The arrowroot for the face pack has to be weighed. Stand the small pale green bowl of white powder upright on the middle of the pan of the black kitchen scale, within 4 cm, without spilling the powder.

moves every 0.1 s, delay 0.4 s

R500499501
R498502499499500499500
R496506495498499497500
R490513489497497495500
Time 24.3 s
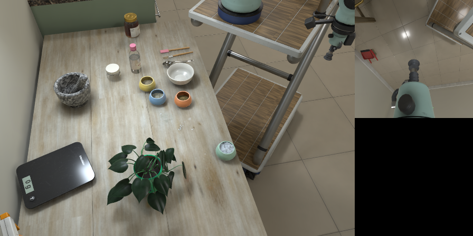C551 R616651431495600494493506600040e593529488

R483522482495496492500
R477528478492495490500
R471529476489495490500
R466528476486495491500
R463527477484496491500
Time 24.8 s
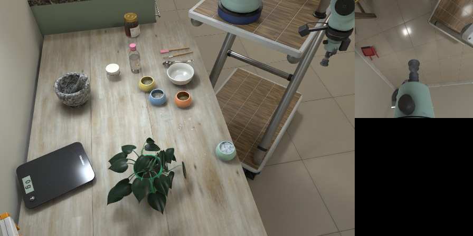C551 R612655427501600490490510599040e593530485

R460524480483496493500
R458521483483497495500
R459519487482498497500
R459517490481499499500
R459515493481500500500e488528468
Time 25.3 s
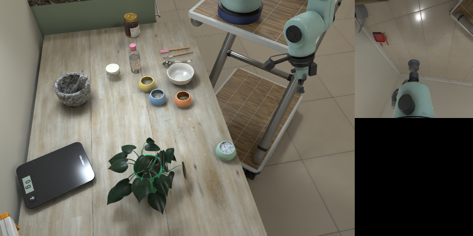C551 R597670415518594471486531594040e586537467

R459513496481501502500
R459512498482501504500
R462512500482502505500
R463513504482503507500
R465513506483503508500
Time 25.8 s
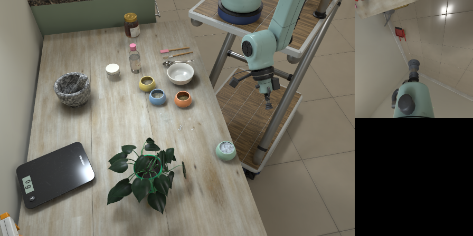C551 R571682407523576440484564575040e580551449

R468515508484504508500
R472519510485504509500
R479522512487503510500
R487524512489502509500
R494521509492501506500
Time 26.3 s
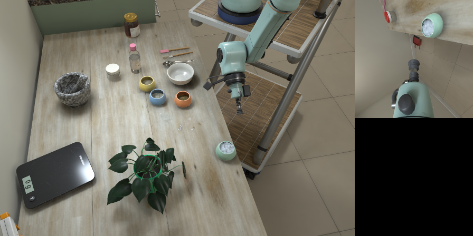C551 R550690408512555417477582552040e573572433

R498515507495501503500
R500509505497500502500
R500503502499500501500
hold
hold
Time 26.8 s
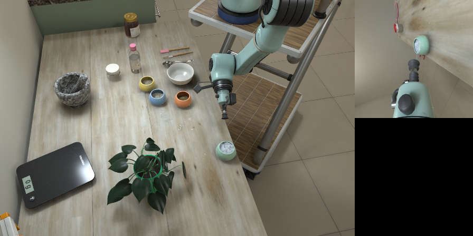C551 R542701413502539408467587537040e569600422

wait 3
R501498501
hold
hold
R501499500
R501502498
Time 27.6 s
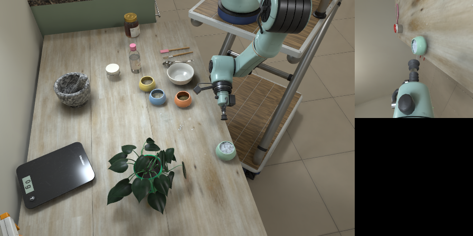C551 R542703414501537407466587535040e569604421

R500506495
R500512490
R500517485
R501517484
R501515485
R500511486
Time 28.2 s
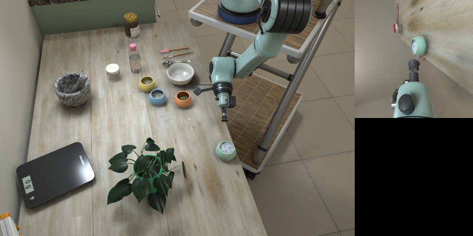C551 R542705413501537407466587535040e569605421

R500508487500500500460
R500505489
R501503491
R501502494
R500501496
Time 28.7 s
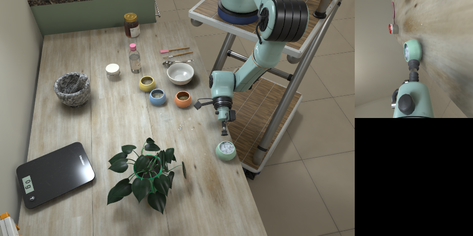C551 R542713405501537407466587535040e569611420

hold
R500498500
R501496500
R501493500
R500487501
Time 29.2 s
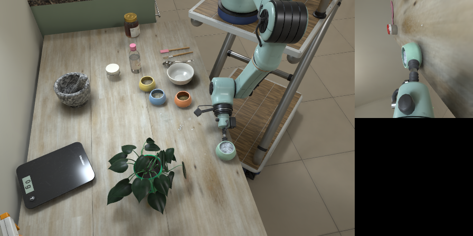C551 R542716399501537407466587535000e569611420

R500482501
R500478500
R501478501
R501483501
R500489500
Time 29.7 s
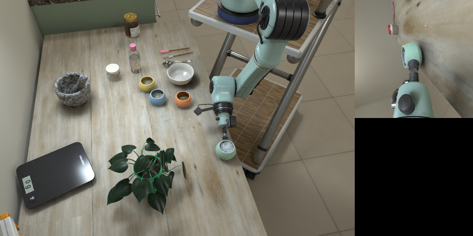C551 R542713399501537407466587535000e569608420

R500494500
Re496498500
hold
hold
hold
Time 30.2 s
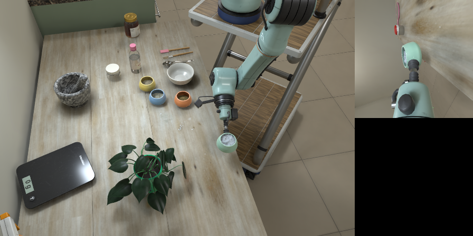C551 R542704399501537407466587535000e571599422

hold
hold
hold
R497497503
R492495506500501500500
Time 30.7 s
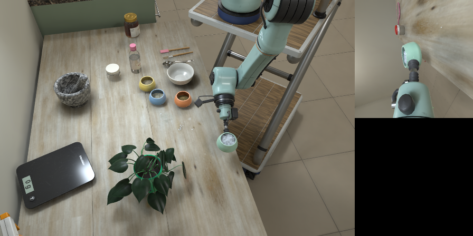C551 R542703399501537407466587535000e570598422

R485491509500502500500
R478488512499503500500
R470485517499503500500
R464482519500504500500
R459480520500505500500
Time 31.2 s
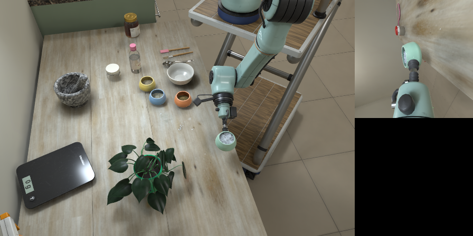C551 R541703400501537407466587535000e569598422

R455480521500506500500
R453480519500506500500
R453480517499506500500
R452482515499506500500
R451482512500506500500
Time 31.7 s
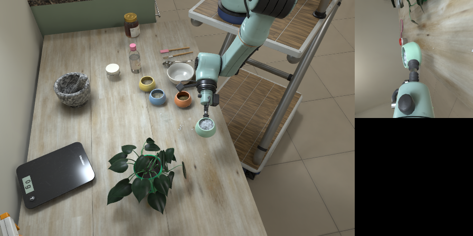C551 R525695408495537407468587537000e558593423

R450483509500507500500
R450484506500507500500
R449485501500507500500
R449488498500507500500
R449490493500507500500
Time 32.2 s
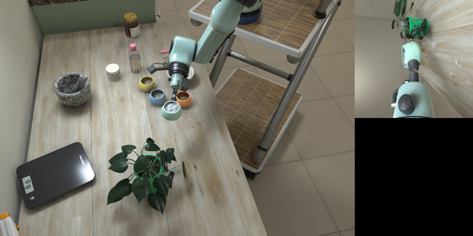C551 R498685417484537409472587540000e542587428

R449491489499507500500
R450493485500507500500
R451495482500508501500
R452496479500508501500
R453498477500507500500
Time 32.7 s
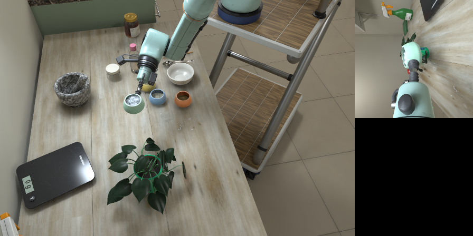C551 R466677418472538412479587544000e529582433

R455501475500507500500
R455503473500507500500
R458507471500507500500
R462511468500506500500
R471519465499505500500
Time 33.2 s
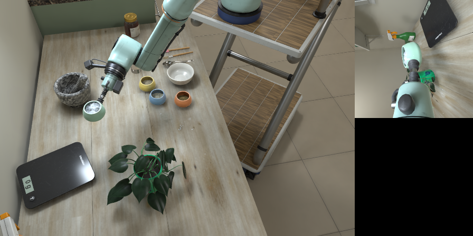C551 R438676407460538416485587547000e519586436

R480527465499504500500
R487532471500503501500
R491535478500503501500
R496535485
R499533491
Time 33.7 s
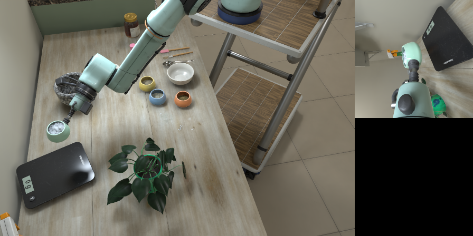C551 R416681390451538421490587548000e511600436

R501529495
R501525498
R501520500
R501515501
R501510500
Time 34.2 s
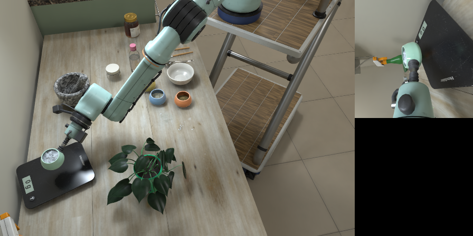C551 R410700379448537423491587548000e507622436

R501506500
hold
hold
hold
hold
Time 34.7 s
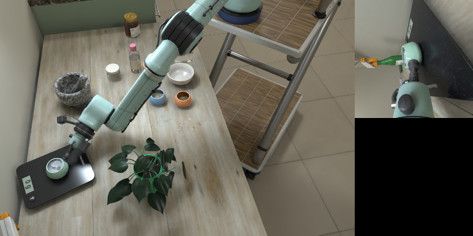C551 R410711378448537423491587548000e506632437

hold
R501500501500500499530
hold
R501500501501500500500
hold
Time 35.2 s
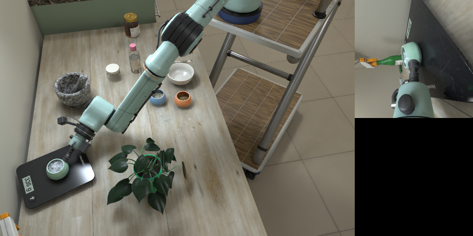C551 R410712378448537423491587548000e506633437

hold
hold
hold
R502496503
R505494506
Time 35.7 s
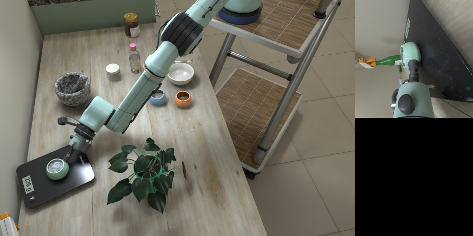C551 R410712378448538424492587549040e506633437

R508490509
R508485512
R506475510
R505466507
R504458504
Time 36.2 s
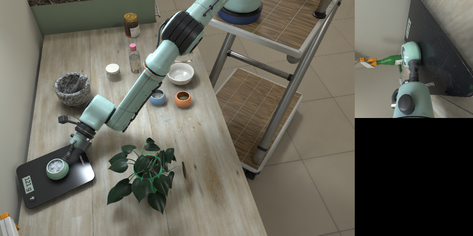C551 R411711380448538424492587549040e506631436

R502454502
R501457501
R501465501
R500476501
R500484501
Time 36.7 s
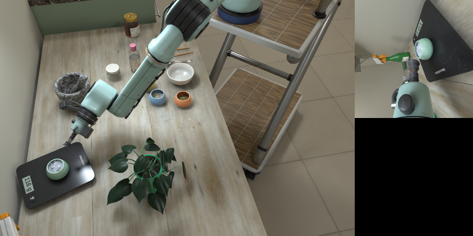C551 R414696384448538424492587549040e510615434

R501492501
hold
hold
hold
hold
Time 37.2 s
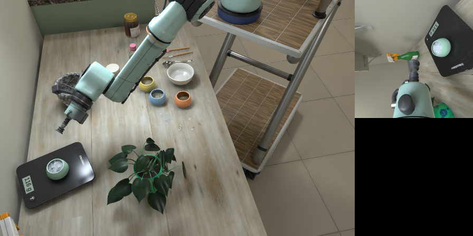C551 R414680385448538424492587549040e512601435

hold
hold
hold
hold
hold
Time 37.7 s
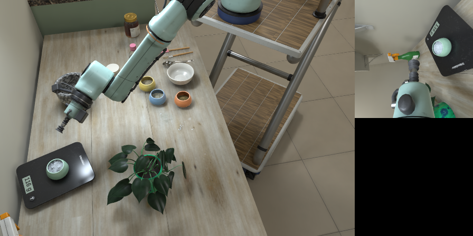C551 R414679384448538424492587549040e512601435

hold
hold
hold
hold
hold
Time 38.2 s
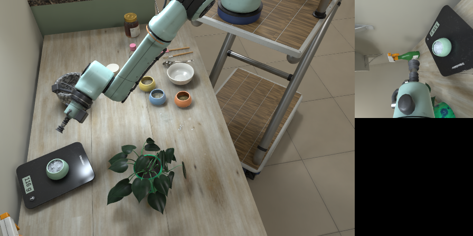C551 R414679384448538424492587549040e512601435

done
